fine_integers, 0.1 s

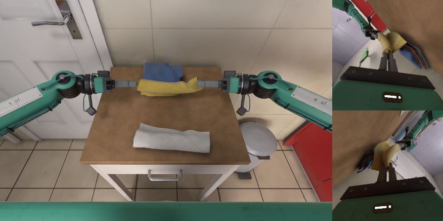R 562 -122 899, 22 96 -17, -74 28 61, 7. L 560 119 900, 21 -96 -17, 75 27 -61, 5. Base. Head 0 52. Camera 130 0 1299, 61 0 -79, 0 -100 0
56206,-12241,89855,-6635,18774,14096,714,56038,11875,89993,6722,18688,-14191,501,0,0,0,9,9076

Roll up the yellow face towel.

56182,-12322,89797,-8114,17906,13291,377,56087,11900,89946,8213,17834,-13385,4,3,4,-1,9,9064
